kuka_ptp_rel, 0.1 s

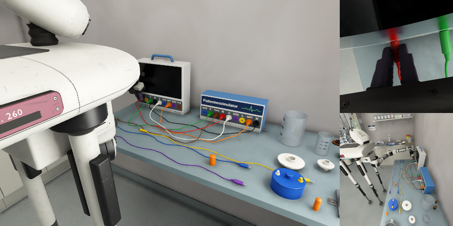R joints -65 94 83 65 -90 -74 -1, 873 340 59, 41 1 -91, 0 -100 -1, 11. Torso joints 550. Base. Camera -103 -473 535, 77 47 -42, 51 -86 -2

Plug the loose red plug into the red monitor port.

PTP_REL {A1 0.03, A2 -0.03, A3 0.00, A4 -0.08, A5 0.00, A6 0.00, A7 0.04}
GRIP(23.7)
